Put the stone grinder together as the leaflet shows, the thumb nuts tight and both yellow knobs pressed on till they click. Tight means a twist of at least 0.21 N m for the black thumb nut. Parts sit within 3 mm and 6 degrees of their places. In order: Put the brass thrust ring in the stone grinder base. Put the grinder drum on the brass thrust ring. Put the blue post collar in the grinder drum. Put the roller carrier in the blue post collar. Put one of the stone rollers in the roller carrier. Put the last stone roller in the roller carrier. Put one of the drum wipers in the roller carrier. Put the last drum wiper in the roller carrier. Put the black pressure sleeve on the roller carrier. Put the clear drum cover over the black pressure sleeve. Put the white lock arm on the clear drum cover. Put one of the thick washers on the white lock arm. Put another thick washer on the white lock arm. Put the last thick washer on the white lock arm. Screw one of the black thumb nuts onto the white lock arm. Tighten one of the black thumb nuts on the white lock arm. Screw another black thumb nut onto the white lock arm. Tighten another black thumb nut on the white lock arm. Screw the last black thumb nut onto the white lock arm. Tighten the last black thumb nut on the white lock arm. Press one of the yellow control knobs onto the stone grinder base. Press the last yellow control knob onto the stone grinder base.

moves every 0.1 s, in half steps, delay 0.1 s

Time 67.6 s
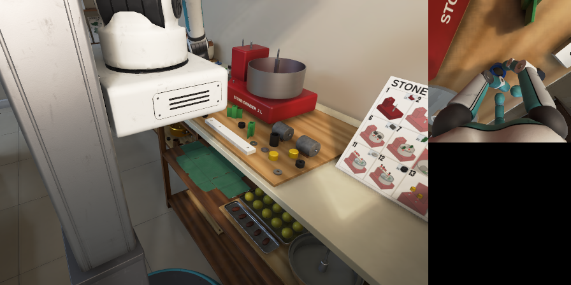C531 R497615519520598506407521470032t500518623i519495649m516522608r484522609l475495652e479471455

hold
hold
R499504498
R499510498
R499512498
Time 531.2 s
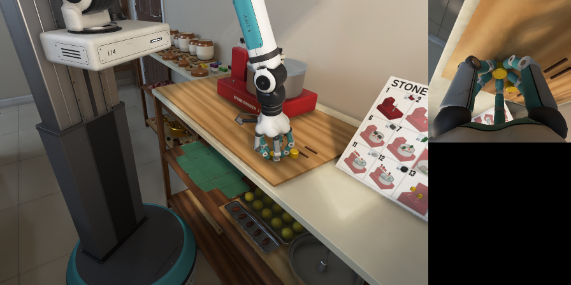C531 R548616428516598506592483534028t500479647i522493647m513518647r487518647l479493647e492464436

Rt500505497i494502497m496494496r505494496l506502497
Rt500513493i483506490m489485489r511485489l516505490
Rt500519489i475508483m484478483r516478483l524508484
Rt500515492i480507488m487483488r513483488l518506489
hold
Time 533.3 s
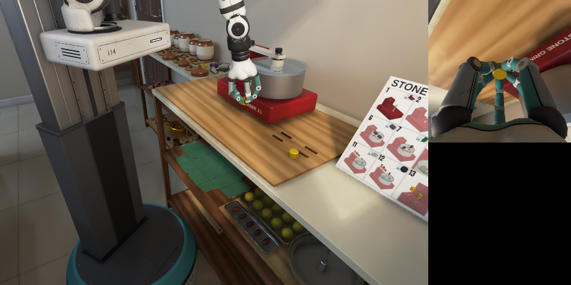C531 R528592485516598508586483548023t500481646i519494646m512516646r488516646l482494645e474439470

R466466601502492499500i473508482
R467466603500492500500
R467466603501494502500t500518489i475507484m483479484r517480484l522507486
R469466604502492501500t500520488i473508482m482477481r518478482l525507484
R473468603502492499500
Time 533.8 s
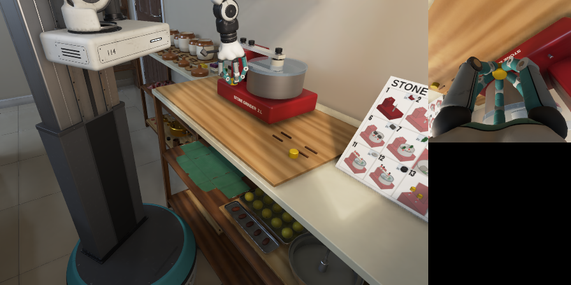C531 R518583513514599509582483554023t500481646i519494646m512516646r488516646l482494645e463434482

R479470595502492499500
R487476587502492499500t500518490i476506485m483480484r516481485l521507487
R499484569t500520488i474507483m482478482r517479483l523507485
R511494553501496502500t500515492i480505489m486484488r514485489l517505491
R525510537501494502500
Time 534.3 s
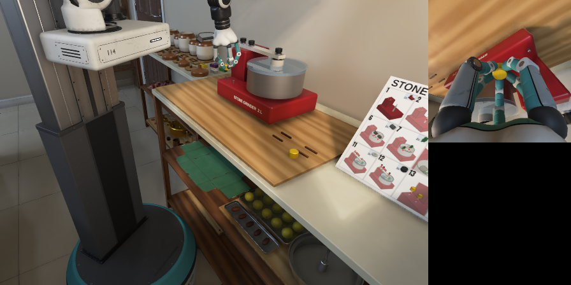C531 R514577538515598510579482559023t500481646i519494646m512516646r488516646l482494645e457434491

R535528528502494499500
R530548517502496499500i480505488l517505490
R519556509500496500500
R507546504500496500500t500517490i477506486m485481486r516482486l520506488
R500530500t500516491i479505487m486483487r514484487l518505489
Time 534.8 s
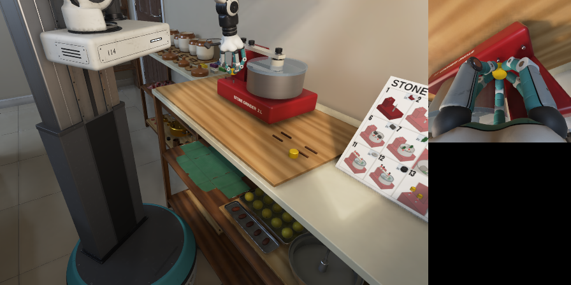C531 R521586545513599511576483563024t500481646i519494646m512516646r488516646l482494646e465443498

R498514499t500515492i480505488m486484488r514485488l517505490
hold
hold
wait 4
R499506498
R499516496
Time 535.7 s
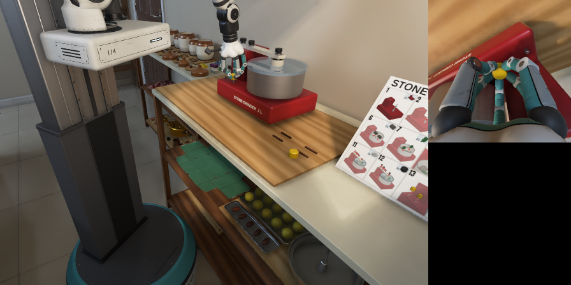C531 R522590545513599511575483563024t500480646i519494646m512516646r488516646l482494646e467446500

R499518496
R498514499
R498508499
hold
hold
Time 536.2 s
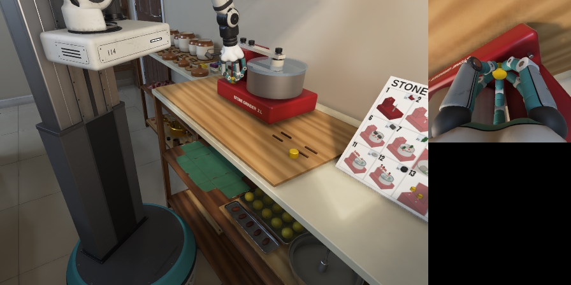C531 R522594545513599511575483563024t500480646i519494646m512516646r488516646l482494646e469448501

R498502499
R498508499
R498510499
R498510499t500517490i477506486m485481486r516483486l520505488
Rt500519488i475507484m483479483r517480484l522506486
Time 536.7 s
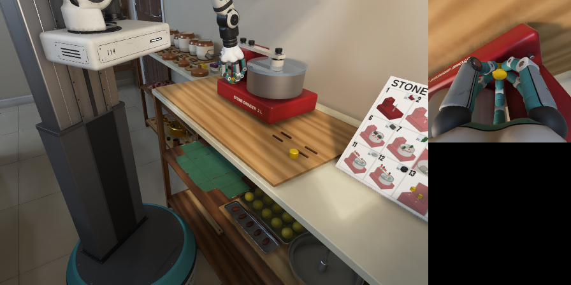C531 R522595545513599511575483563024t500481646i519494646m512516646r488516646l482494646e469449501

R498508499500498500500t500521487i473507482m482477481r519478482l525507484
hold
Rt500520488
Rr519478481
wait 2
R498500499
R498492499
R498492499
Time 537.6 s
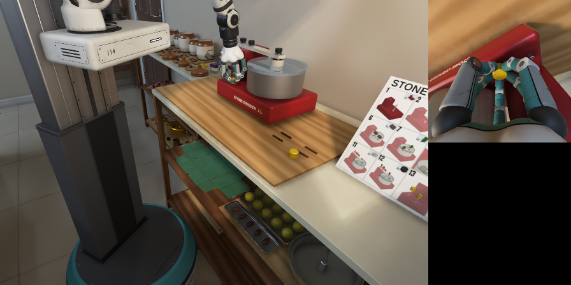C531 R522595545513599511575483564023t500481646i519494645m512517646r488516646l482494645e469449501

hold
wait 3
Rt500511494i485503492m490487492r511488492l513504493
Rt500501500i499500500m500499500r500499500l501500500
Rt500499500i501500500m500501500r500501500l499500500
Rm500500499r500500499
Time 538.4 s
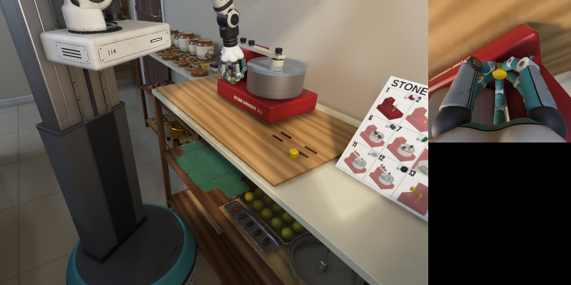C531 R522595545513599511575483564025t500480646i520494646m513517647r487517647l482494646e469449501

Rt500500499i500500499m500500499r500500499l500500499
Rt500500499i500500499m500500499r500500499l500500499
Rt500497499i502499499m502502499r499502499l498499499
Ri503499499r498503499l497499499
Ri502499500m501502500r499502500l498499500
Rt500499501l498499501
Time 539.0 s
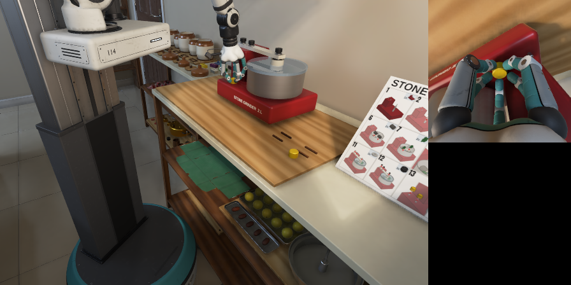C531 R522594545513599511575483564032t500476645i523493645m514519646r486519646l479493645e469448501

Rt500499501i501500501m500501501r500501501l498500501
Rt500499501i501500501l498500501
hold
Rt500499500
hold
R497488497t500496500i503499500m502502500r498503500l497499500
R493468496t500497500
R480456487m502502500
